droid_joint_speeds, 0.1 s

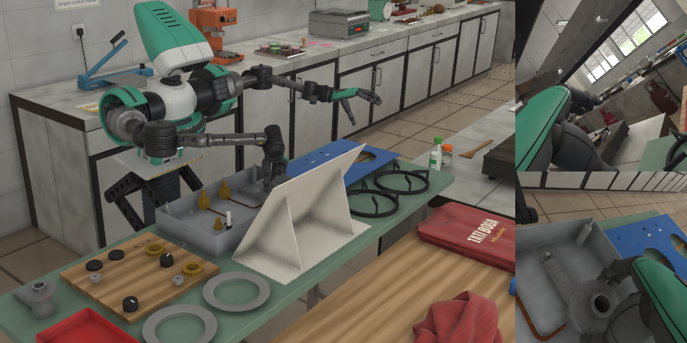R joints 104 20 -95 75 130 -77 -69, 485 26 84, -7 -6 -100, -50 86 -1, 67, tips 15 7 124, 24 89 125, 6 88 125, -10 43 55, -22 42 51. L joints 119 101 -105 122 12 -49 78, 556 495 222, 64 30 -71, -64 -30 -71, 96, tips 15 12 123, 21 -106 124, 4 -106 125, -13 -107 122, -28 -104 102. Torso joints 189. Base. Camera 1584 -1305 872, -60 70 -40, 76 65 0

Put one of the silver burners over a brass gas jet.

[0.00, -0.01, 0.00, -0.02, 0.00, -0.01, -0.01, 0.45, 0.000, 0.000, 0.000, 0.000, 0.000, 0.000, 0.000, 0.000, 0.000, 0.000, 0.000, 0.000, 0.000, 0.000, 0.000, 0.00, -0.01, 0.00, -0.01, 0.00, 0.00, 0.00, 0.00, 0.000, 0.000, 0.000, 0.000, 0.000, 0.000, 0.000, 0.000, 0.000, 0.000, 0.000, 0.000, 0.000, 0.000, 0.000, 0.000, 0.000, 0.000, 0.00]
